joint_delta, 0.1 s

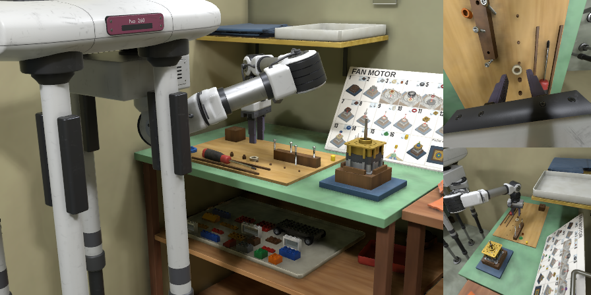R joints 55 109 -87 116 -72 85 -38, 667 34 865, 0 -1 -100, -99 -14 1, 39. Torso joints 519. Base. Camera -696 -983 1309, 73 62 -27, 64 -77 -2

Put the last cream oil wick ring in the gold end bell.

R480483468504475477525500 B500500500
